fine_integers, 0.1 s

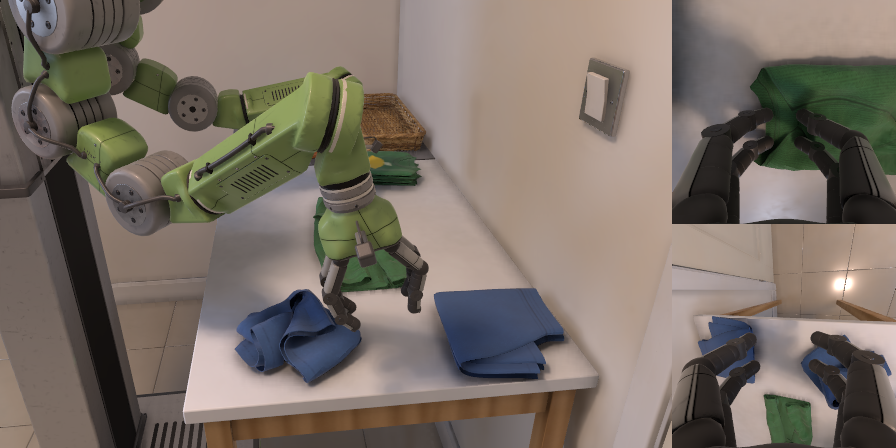R 430 -401 926, 25 0 -97, -97 1 -25, 60, tips 19 -38 147, 18 38 146, -18 38 147, -18 -38 147. L 462 198 796, 0 -6 -100, -1 -100 6, 25, tips 19 21 146, 18 -20 146, -18 -20 146, -18 21 146. Base. Camera 308 -978 1336, 10 89 -45, 99 -12 -1
42975,-40124,92576,-20783,20996,-2645,5999,1850,-3804,14665,1842,3795,14639,-1842,3790,14676,-1842,-3779,14676,46177,19845,79636,30776,-134,-10,2487,1851,2082,14633,1842,-2005,14597,-1842,-1999,14590,-1842,2080,14649,0,0,0

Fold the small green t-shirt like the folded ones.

42998,-40113,92577,-20787,20999,-2648,6046,1850,-3844,14667,1842,3843,14642,-1842,3823,14679,-1842,-3812,14680,46137,19647,79283,30795,-127,-19,0,1851,82,13833,1842,795,13397,-1842,801,13390,-1842,-820,13349,2,5,0
